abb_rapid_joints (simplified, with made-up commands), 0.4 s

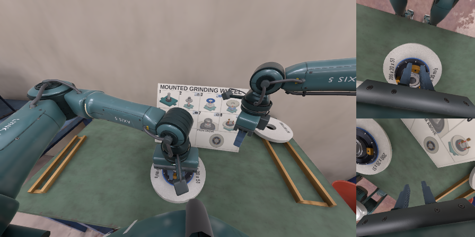R joints 124 39 -119 112 -68 76 4, 414 -162 190, 0 -1 -100, 86 -51 1, 30. L joints 92 23 -92 126 -90 88 -76, 297 38 126, 1 0 -100, -1 100 0, 20. Torso joints 410. Base. Camera 115 10 500, 78 9 -62, 12 -99 0
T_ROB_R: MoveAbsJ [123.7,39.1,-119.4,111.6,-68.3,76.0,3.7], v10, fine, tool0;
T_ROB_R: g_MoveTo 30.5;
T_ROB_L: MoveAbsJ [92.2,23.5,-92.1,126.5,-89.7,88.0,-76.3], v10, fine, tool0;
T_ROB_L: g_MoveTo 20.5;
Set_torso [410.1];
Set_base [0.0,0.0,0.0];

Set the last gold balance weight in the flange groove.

T_ROB_R: MoveAbsJ [123.3,39.1,-119.6,111.8,-68.8,75.4,3.9], v10, fine, tool0;
T_ROB_L: MoveAbsJ [91.8,23.2,-93.5,126.4,-91.0,86.9,-76.9], v20, fine, tool0;
T_ROB_L: g_MoveTo 10.7;
Set_torso [414.3];
Set_base [-0.2,0.2,0.0];
